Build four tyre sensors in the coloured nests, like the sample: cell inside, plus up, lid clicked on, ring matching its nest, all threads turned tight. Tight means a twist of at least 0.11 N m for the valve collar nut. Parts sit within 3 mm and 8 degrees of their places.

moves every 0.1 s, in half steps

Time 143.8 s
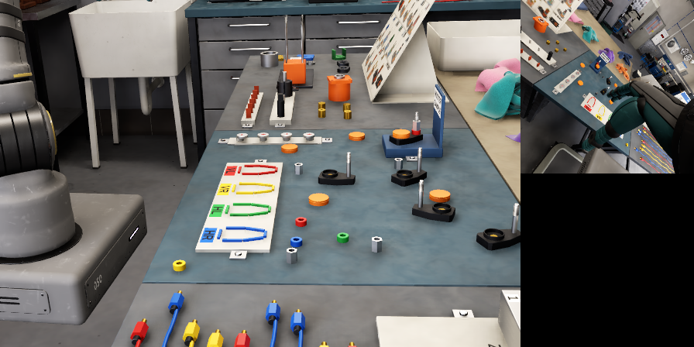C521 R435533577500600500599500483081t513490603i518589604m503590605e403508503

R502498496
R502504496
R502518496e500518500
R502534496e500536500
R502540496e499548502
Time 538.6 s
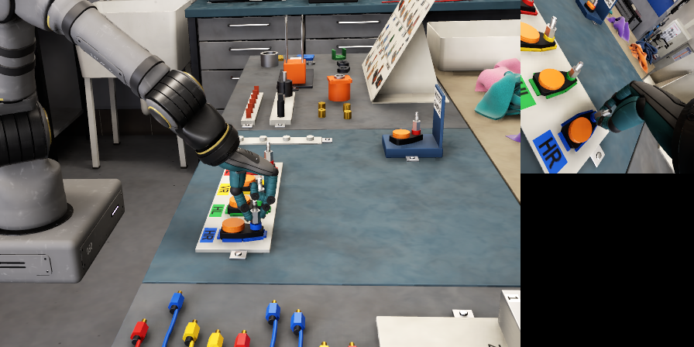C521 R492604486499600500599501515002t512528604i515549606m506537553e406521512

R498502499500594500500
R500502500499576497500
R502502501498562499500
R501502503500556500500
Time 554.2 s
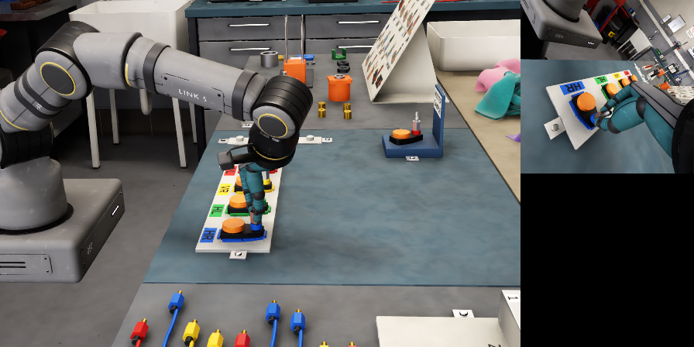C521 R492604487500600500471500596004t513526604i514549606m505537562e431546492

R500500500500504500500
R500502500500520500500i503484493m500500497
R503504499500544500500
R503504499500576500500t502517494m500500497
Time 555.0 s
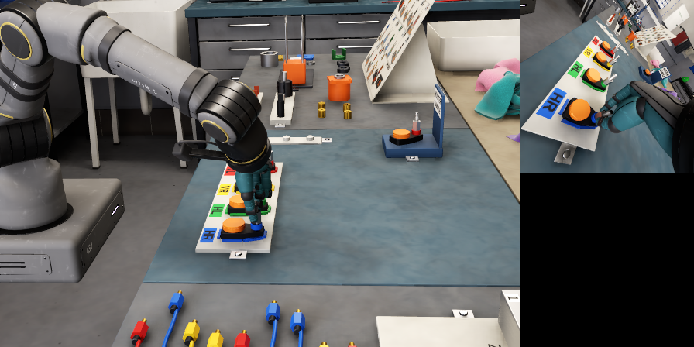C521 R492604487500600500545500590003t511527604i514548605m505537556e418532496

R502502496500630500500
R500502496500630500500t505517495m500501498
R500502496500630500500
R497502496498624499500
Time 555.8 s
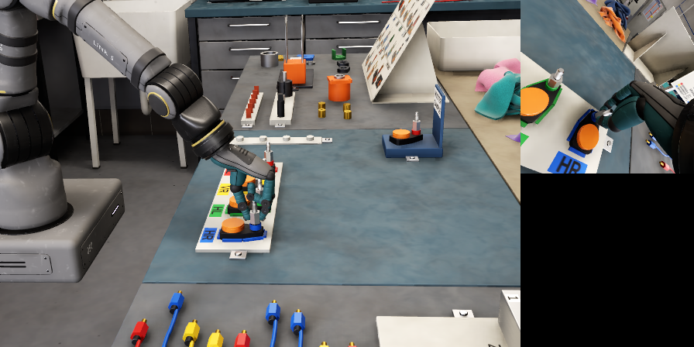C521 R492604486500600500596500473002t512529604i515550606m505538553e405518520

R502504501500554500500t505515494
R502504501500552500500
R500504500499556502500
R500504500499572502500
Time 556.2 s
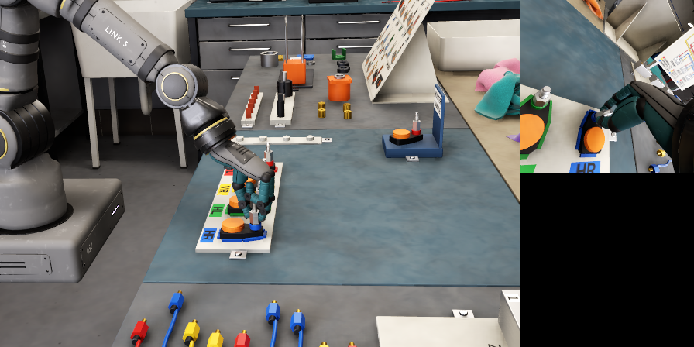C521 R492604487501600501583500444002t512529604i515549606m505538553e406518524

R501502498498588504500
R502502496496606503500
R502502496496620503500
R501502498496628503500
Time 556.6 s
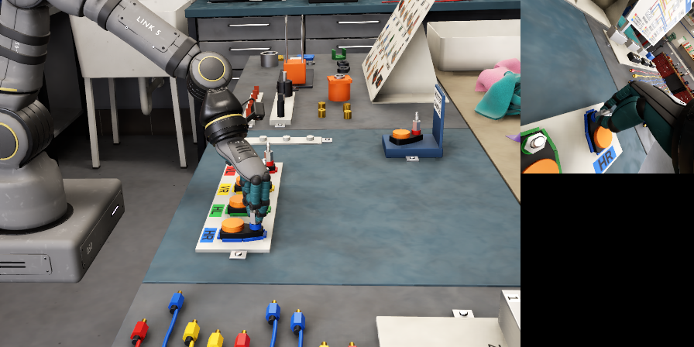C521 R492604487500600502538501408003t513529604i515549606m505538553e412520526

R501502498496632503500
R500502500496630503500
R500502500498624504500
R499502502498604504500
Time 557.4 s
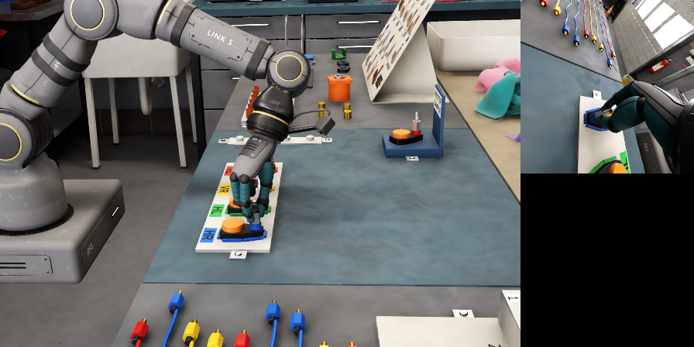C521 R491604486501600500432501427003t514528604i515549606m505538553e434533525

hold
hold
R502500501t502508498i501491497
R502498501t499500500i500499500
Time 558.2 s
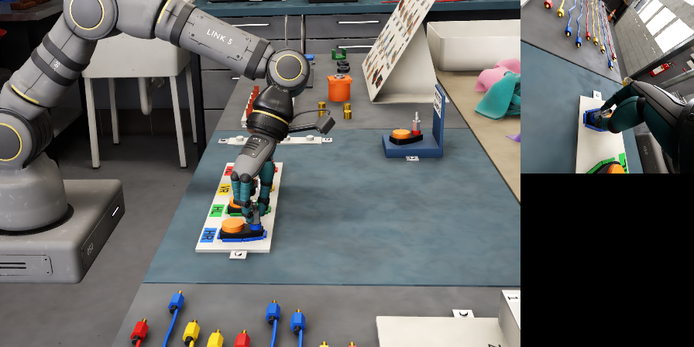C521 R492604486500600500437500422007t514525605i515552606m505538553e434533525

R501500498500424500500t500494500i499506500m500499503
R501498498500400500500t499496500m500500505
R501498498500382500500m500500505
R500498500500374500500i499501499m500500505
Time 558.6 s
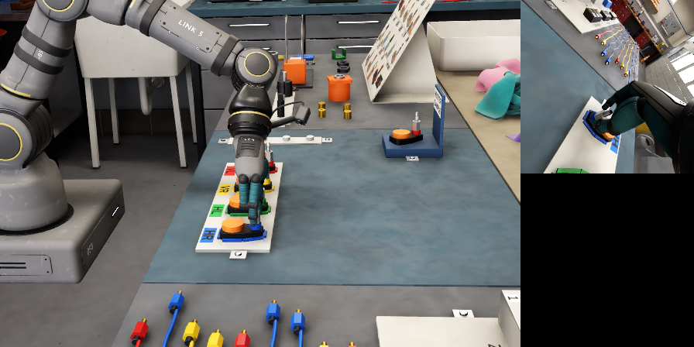C521 R492604486500600500491500400014t514521605i514557606m505537558e423525526

R500500500500370500500t499500500m500499504
R502500501500370500500m500500502
R502500501500380500500m500500502
R500498500501392498500
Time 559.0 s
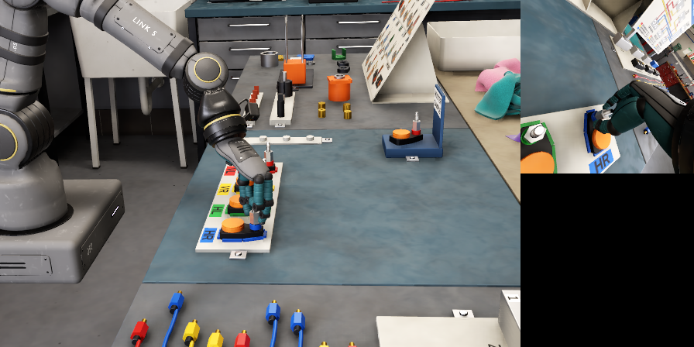C521 R492604487499600500561501421014t513521605i513557605m505537561e410519525

R501498498501412498500
R502496496499428497500
R503498495499440497500
R502498496499446497500
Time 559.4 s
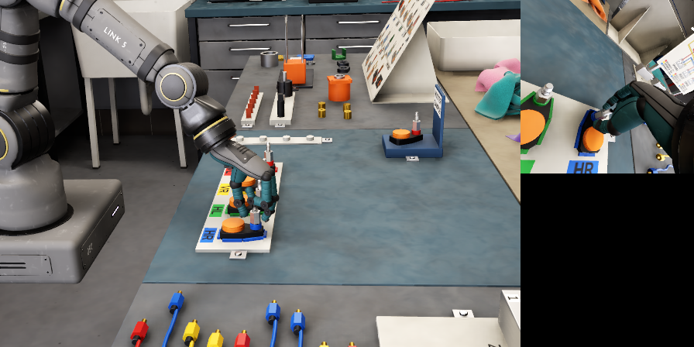C521 R492604487500600500589500454014t513521605i513557605m505537562e405518524

R502500496500444500500
R503500499500440500500
R503500499500424500500
R504498500501406498500
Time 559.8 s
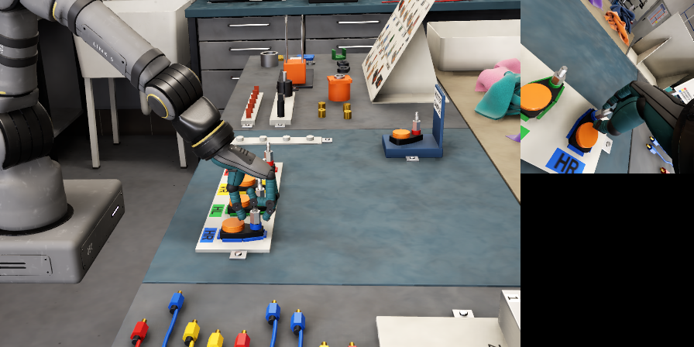C521 R492604486499600499600501491014t513521605i513557605m505537562e405519519

R504496500501388498500
R504496500501378498500e534532416
R502498501501370498500
R500500500503368499500
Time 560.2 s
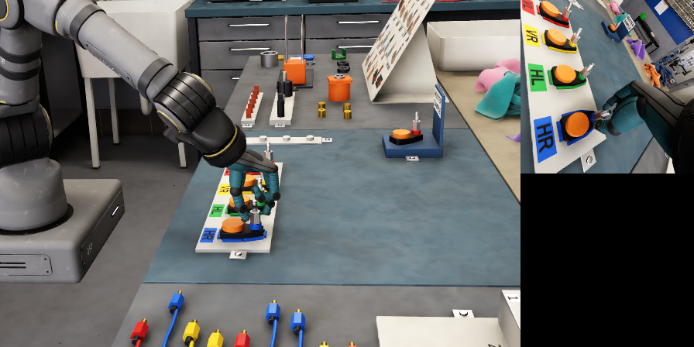C521 R492604487500600499581500559014t513521605i513557605m505537562e410524507

R498502499502368501500
R498502499502368501500
R498502499499372502500
R497502501499378502500
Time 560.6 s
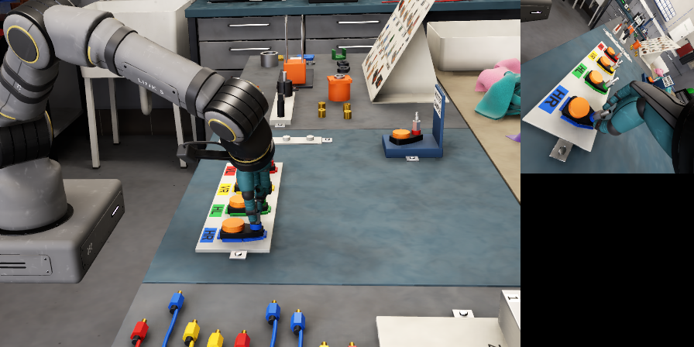C521 R492604487501600500517500599014t513521605i513557605m505537562e421535495

R498502499499396502500
R498502499499420502500
R500502500499452502500
R500502500499476502500
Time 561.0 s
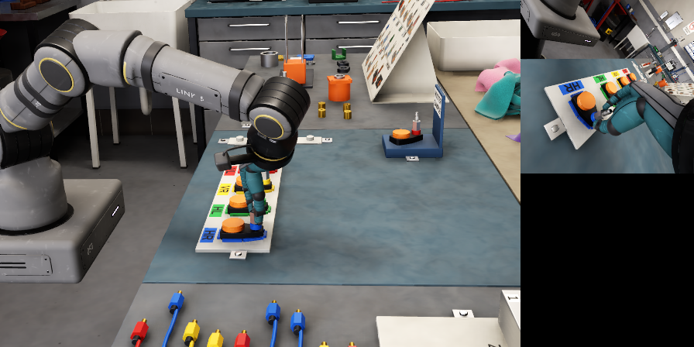C521 R492604487500600500473500596014t513521605i513557605m505537562e431545493

R500500500
hold
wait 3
Rt500505500i500496500
hold
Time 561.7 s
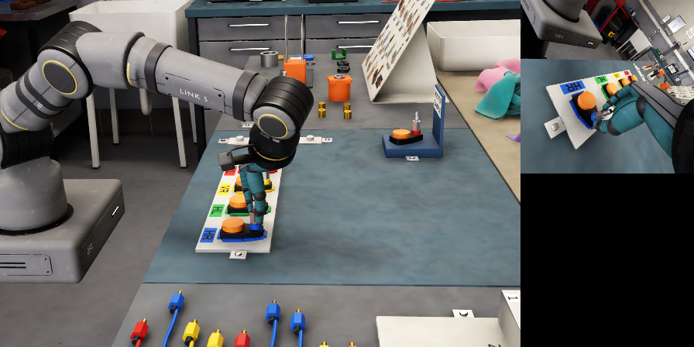C521 R492604487500600500471500596012t513522605i513557605m505537562e432546493

Rt500505500i500496500
Rt500505500i500496500
Rt500505500i500496500
Rt500505500i500496500
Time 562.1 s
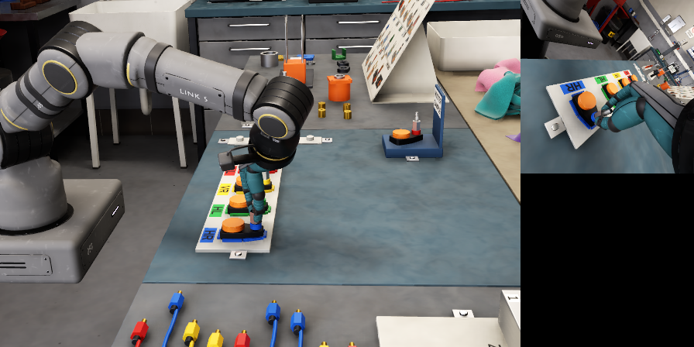C521 R492604487500600500471500596005t513527605i513552605m505537562e432546493

Rt500502500i500499500
Rt501507497i501494498m500500499
Rt501513495i502488496m500500497
Rt502517493i503485494
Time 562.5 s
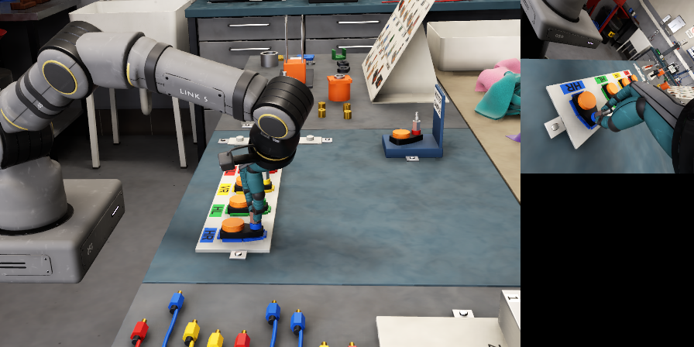C521 R492604487500600500471500596002t513529604i513551605m505537560e432546493

R500502500500512500500m500500497
R500504500500532500500i502484494m500500497
R500504500500564500500t501515495
R500504500500594500500i502485494m500500497
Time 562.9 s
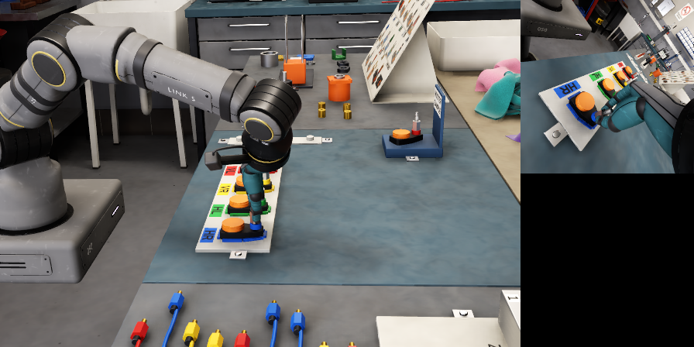C521 R492604487500600500494500600002t513529604i513550605m505537557e429543493

R500502500500618500500
R500502500500630500500
R501502498500636500500t503517494i502487495m500500498
R501502498500638500500
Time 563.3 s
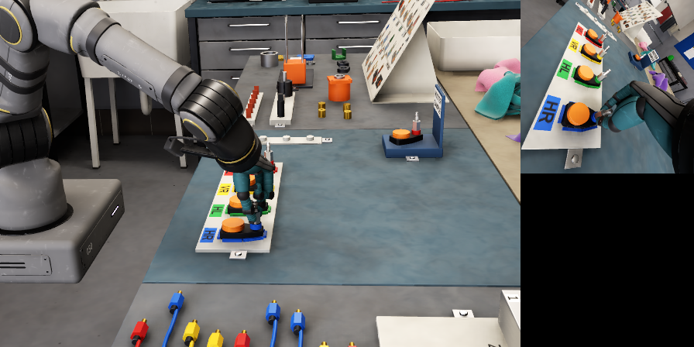C521 R492605487499600500564501577002t511528604i515549605m505537554e416530499

R501502498500638500500
R501502498500636500500m500501498
R499502497501630498500
R499502497498616499500
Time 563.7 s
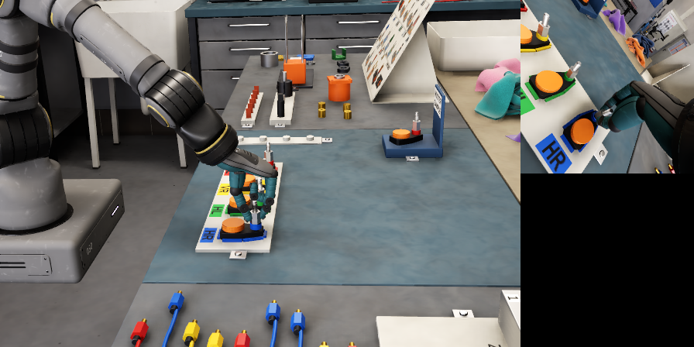C521 R492605487499600500600501508002t511529604i515550605m505538552e407521513

R499502497498598499500
R502502501498580499500
R502502501499566497500
R502502501498556499500t505516494
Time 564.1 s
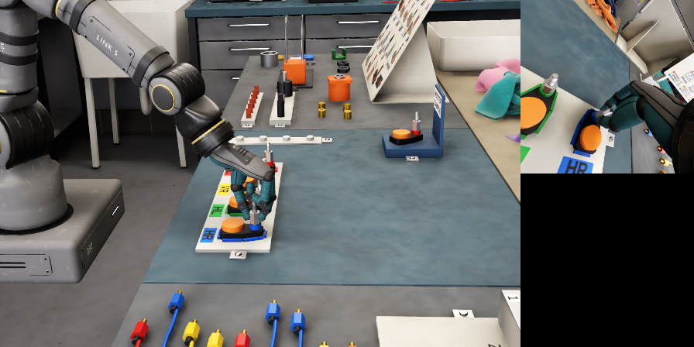C521 R492605486500600500592500461002t512530604i515550605m505538552e405518522

R502502501500556500500
R502502501500560500500
R503504499499576502500
R501502498499596502500
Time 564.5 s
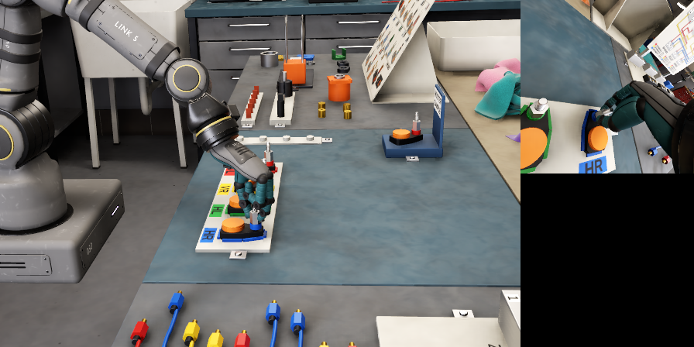C521 R492605487500600502570501429002t512530604i515551605m505538552e406518525

R502502496496614503500
R502502496495628502500
R502502496495634502500
R501502498497638501500
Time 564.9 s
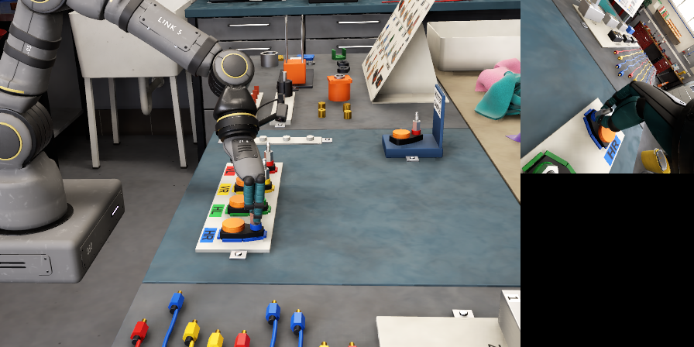C521 R492604486501600501503501400002t513530604i515551605m505538552e417522527

R500502500499638502500
R500502500499638502500
R499504502500636504500
R499504502500634504500
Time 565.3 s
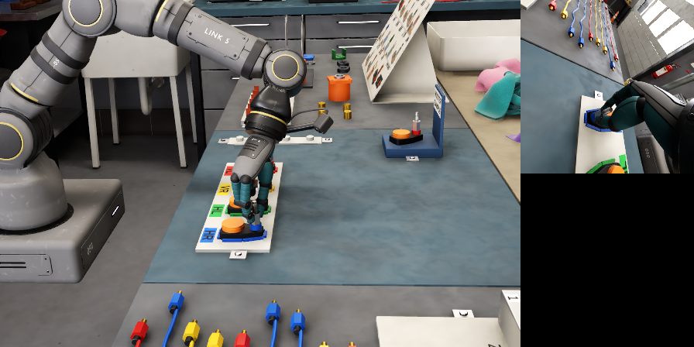C521 R492604487501600500430501429002t514530604i515550605m505538552e433532526

R499502502501620503500
R500502500501598503500
R500502500501568503500
R500502500501538503500
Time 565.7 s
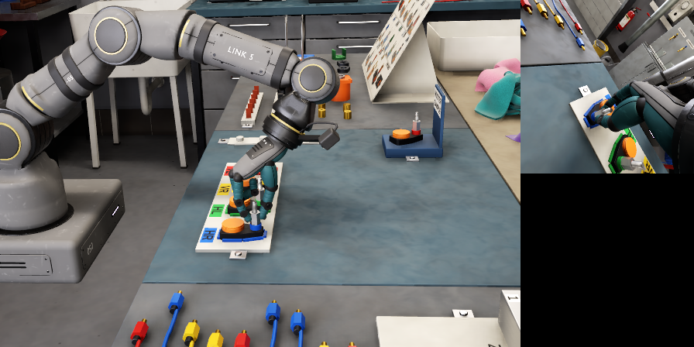C521 R492605487501600500403501476002t514529604i515550605m505538552e443543522

hold
hold
hold
R498500499t503512496i501489496
R498498499t501504499i500496499
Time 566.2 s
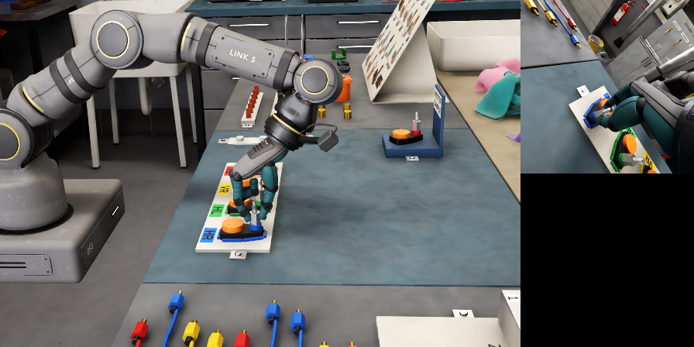C521 R492605487501600500402500480003t514529604i515550605m505538552e444544521

R498498499502496501500t500499500i500501500
R500498500500492500500t500499500i500502500
R500498500500474500500t500499500i500502500
R500498500500452500500t500499500i500503500
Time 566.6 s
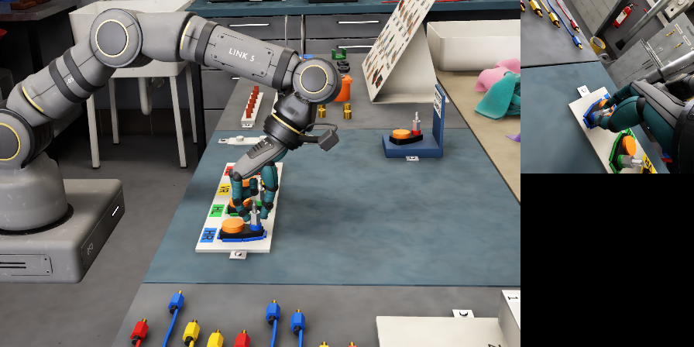C521 R492604487501600500403500475006t514527605i514552605m505538552e444543522

R498498499500420500500t500495500i500505500m500499502
R498498499499394502500t499494499i499504500m500499505e442434527
R498498499497374501500t499495500m500498506
R500498500500366500500t499498500i499501500m500499506
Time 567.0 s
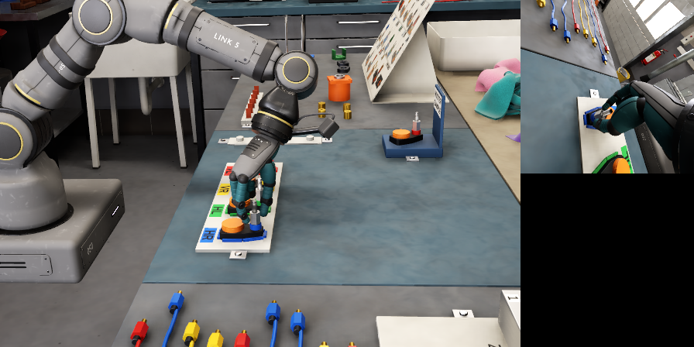C521 R491604486500600500431500428013t513522604i514557605m505537557e435533526

R503498499500364500500m500500505
R503498499500362500500i499501500
R502498501498362499500
R500500500498364499500m500500501
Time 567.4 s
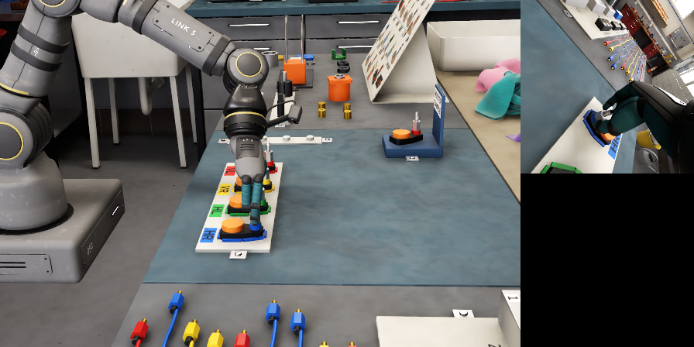C521 R492604486500600500506500400014t513521604i513558605m506536561e419523527

R500500500500372500500
R500500500501380498500
R500498500501398498500
R502496496501414498500
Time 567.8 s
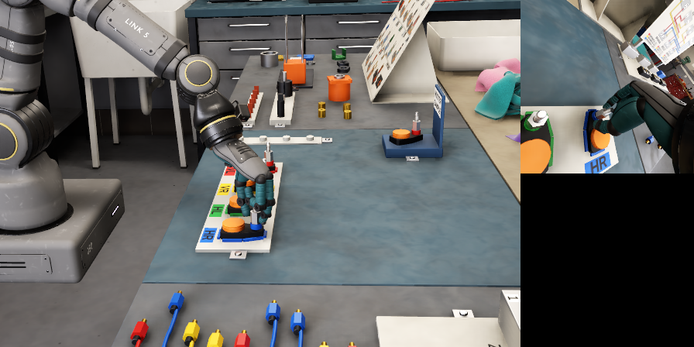C521 R492605487499600500571501429014t513521604i513558605m506536562e407519525

R503496495501432498500
R503498495501442498500
R502498496499444497500
R502500496498440499500
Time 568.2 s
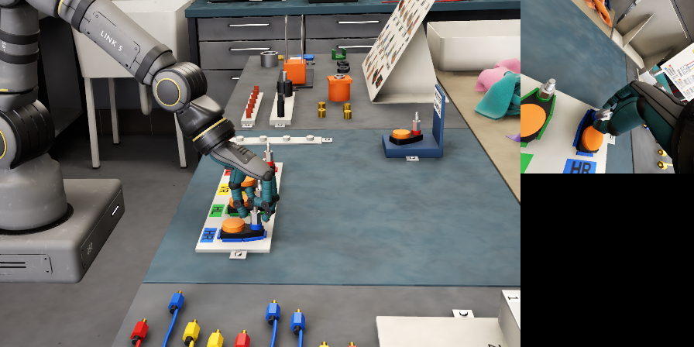C521 R492604487499600500592501461014t513521604i513558605m506536562e405518523

R504500497500428500500
R504500500500414500500
R504498502501392498500
R504496502501376498500
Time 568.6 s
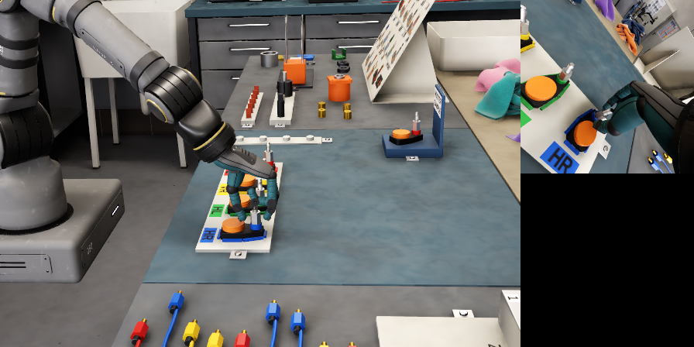C521 R492605487499600499600501508014t513521604i513558605m506536562e407520516

R502496501501366498500
R502498501503362499500
R498502499502362501500
R498502499502362501500
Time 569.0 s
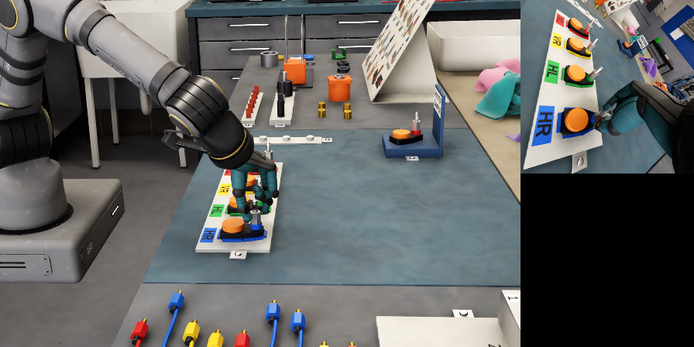C521 R492604487500600500564500577014t513521604i513558605m506536562e416528502

R498502499500362500500
R498502499499362502500
R498502499499364502500
R498502499499370502500
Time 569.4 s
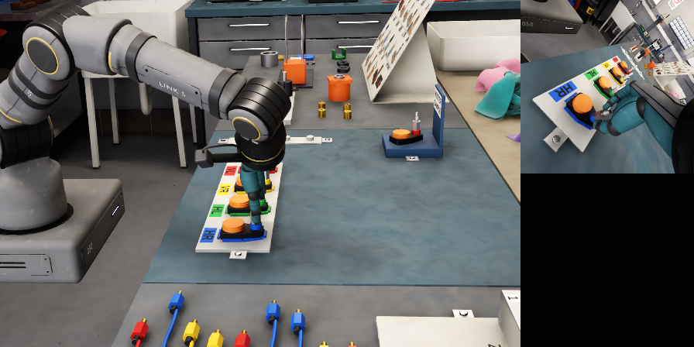C521 R492604487501600500488500599014t513521604i513558605m506536562e429541494

R498502499499388502500
R497502501498412504500
R497502501496444503500
R499500502
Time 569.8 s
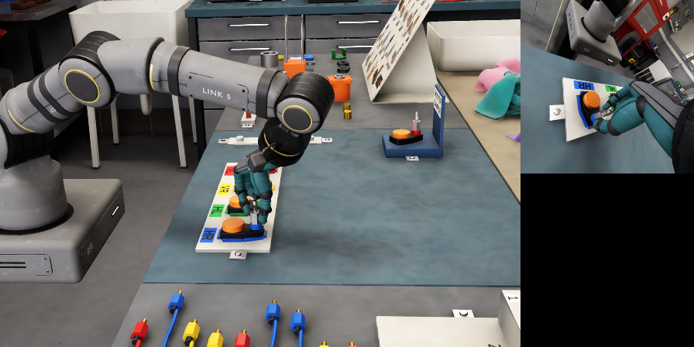C521 R492604487500600501437500577014t513521604i513558605m506536562e438550496

hold
hold
hold
Rt500505500i500496500
hold
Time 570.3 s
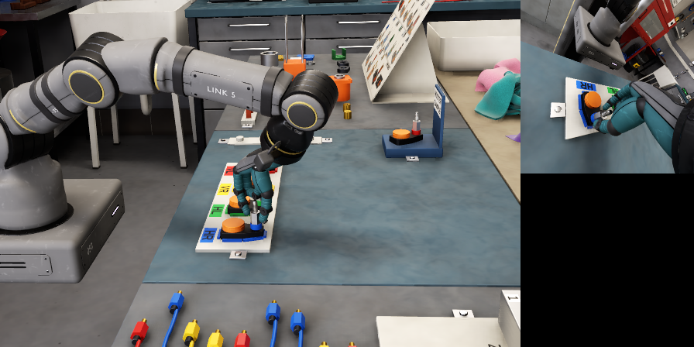C521 R492604487500600500433500575012t513522604i513557605m506536562e439550497

Rt500505500i500496500
Rt500504500i500496500
Rt500504500i501496500
Rt500499500i501496500
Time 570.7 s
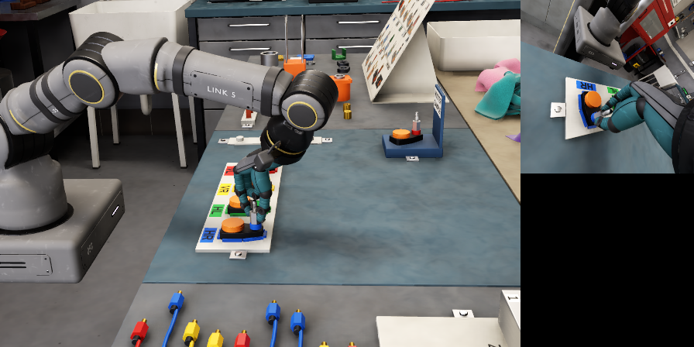C521 R492604487500600500434500575005t513527605i513552605m506536562e439550497

Rt500499500i501496500
Rt500503499i500499499
Rt501511497i501494498m500500499
Rt501517495i501489496m500500497
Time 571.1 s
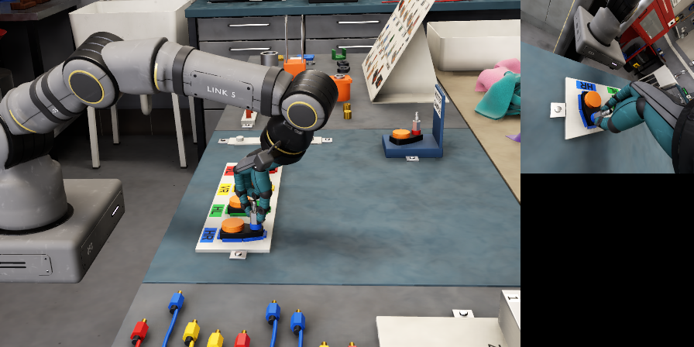C521 R492604487500600500434500575004t513527604i514550605m506536562e439550497

R500500500500510500500t501517494i502486495
R500504500500530500500m500500497
R501506498500560500500i502485494m500500497
R501504498500592500500t503515495
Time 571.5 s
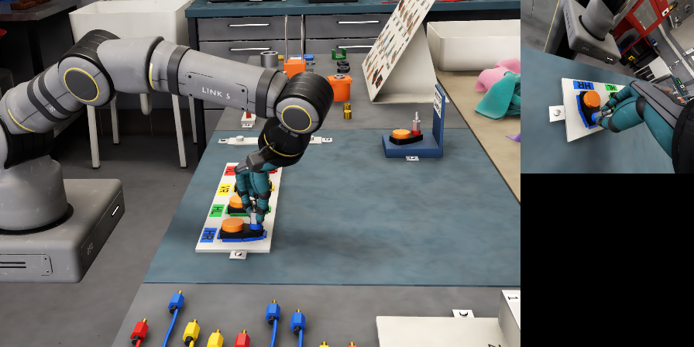C521 R492605487500600499446501584002t512529604i513550605m506537558e437549496

R500504500502616501500m500500497
R500502500503632499500
R501502498503638499500
R501502498500640500500i502487495m500500498
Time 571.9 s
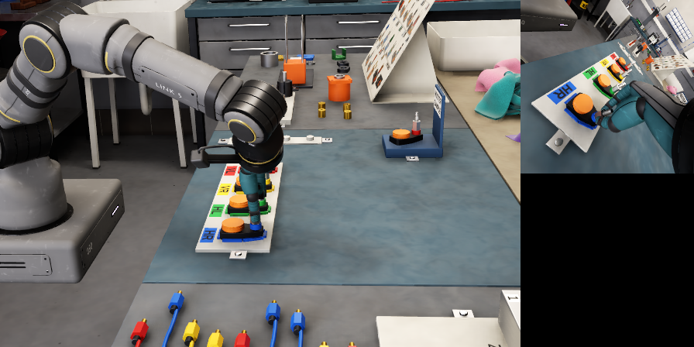C521 R492605487500600500514500599002t513528604i513549605m506537555e425537495

R501502498500640500500
R501502498500638500500
R501502498501638498500m500501499
R501502498500638500500
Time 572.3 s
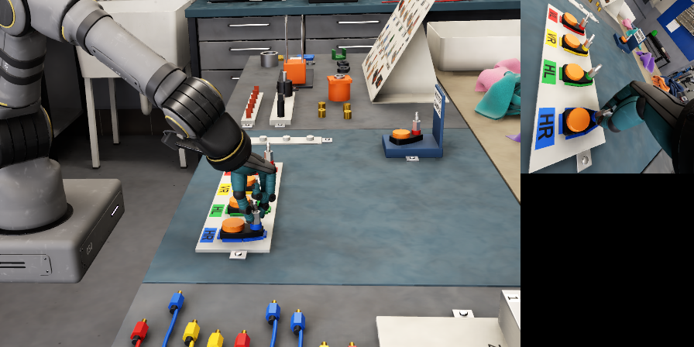C521 R492605487500600500583501556002t513528604i513549605m506537554e412524506

R499502497500632500500
R499502497500618500500
R499502497498600499500
R500502500498580499500
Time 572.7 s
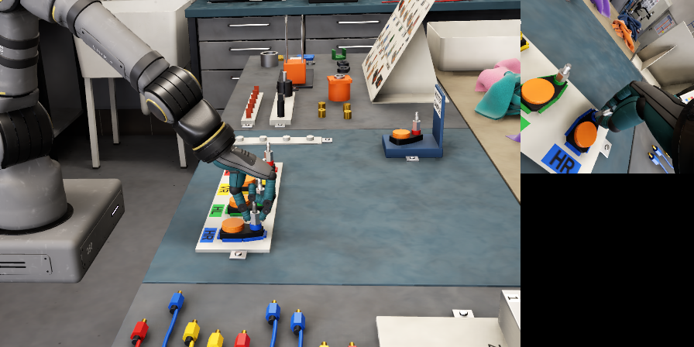C521 R492605486499600500599501487002t513529604i513550605m506538553e406519519

R502502501499566497500
R502502501498556499500
R502502501500554500500
R502504501499560502500
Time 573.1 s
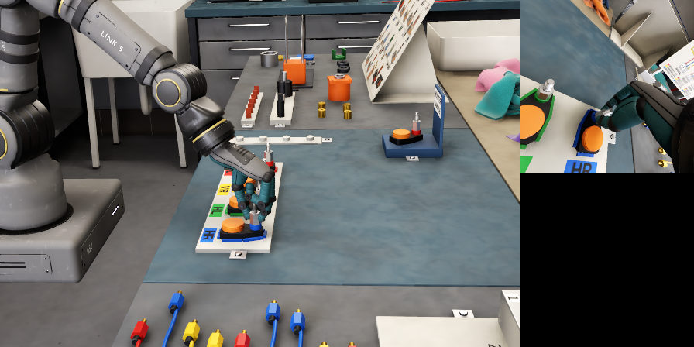C521 R492605487500600501588500452002t512529604i513550605m506538553e406518523

R500504500499570502500
R501502498497590501500
R502502496497600501500
R502502496496594500500
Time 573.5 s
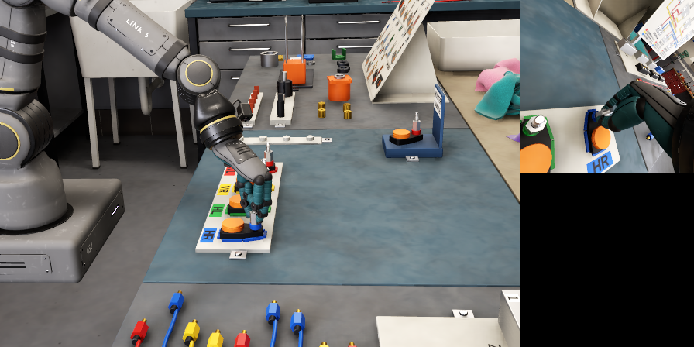C521 R492605487500600502555501417002t512530604i513550605m506538553e409519526

R502502496496572503500i503485494
R501502498496542503500
hold
hold
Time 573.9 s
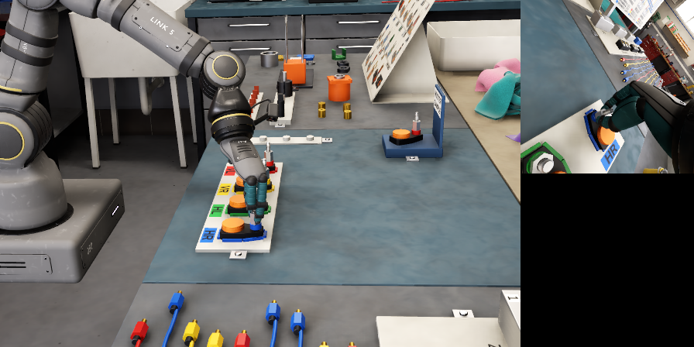C521 R492605487501600500526500403002t512529604i514550605m506538553e415521528

R501502498499502502500
hold
Rt504516494i502484494
R501502498499506502500t505525488i503476488
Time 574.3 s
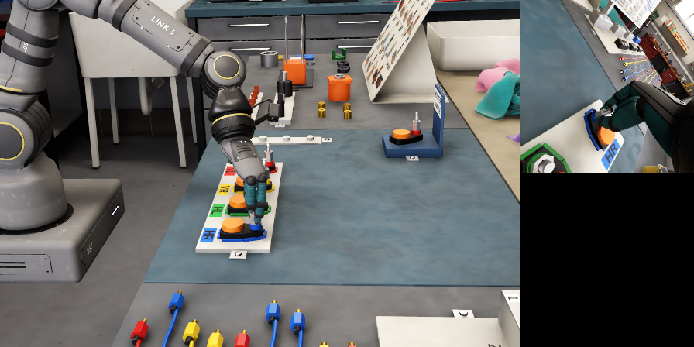C521 R492605487501600500525500403002t512529604i515550605m506538553e415521528

R501502498499512502500t506528487i504473486
R501502498499518502500t506528486
R501502498499520502500
R501502498499520502500
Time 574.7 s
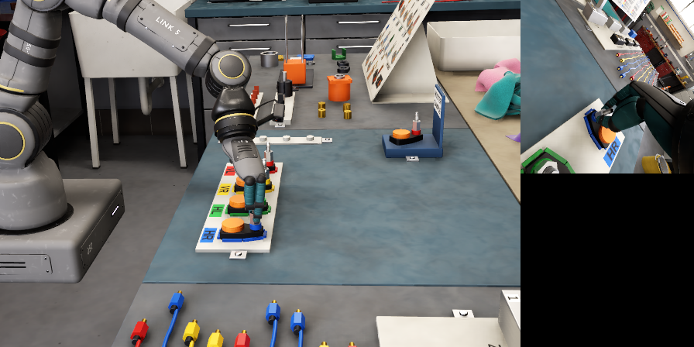C521 R492605487501600500516500401001t512530604i514550605m506538553e417521528

R501502498499522502500
R501502498499522502500
R501502498499522502500
R501502498499522502500
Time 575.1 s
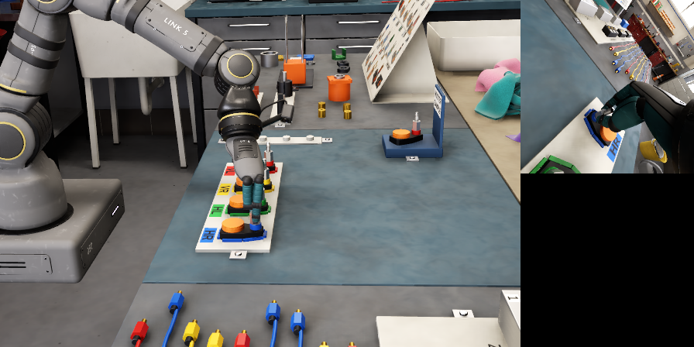C521 R492605487501600500503500400001t512530604i513550605m506538553e419523528

R501502498499522502500
R501502498499522502500
R501502498498520504500
R500502500499522502500
